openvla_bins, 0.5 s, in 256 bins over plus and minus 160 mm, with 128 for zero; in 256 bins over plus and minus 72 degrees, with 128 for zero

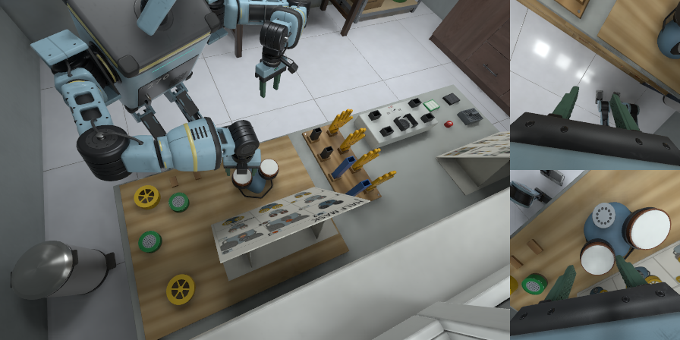R -48 7 786, -8 43 90, 100 1 9, 74. L 56 -310 891, -1 51 86, -76 56 -34, 58. Base. Camera 839, 8 -43 -90

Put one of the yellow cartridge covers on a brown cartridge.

54 139 117 130 124 119 220 92 208 109 109 146 137 135 128 128 128
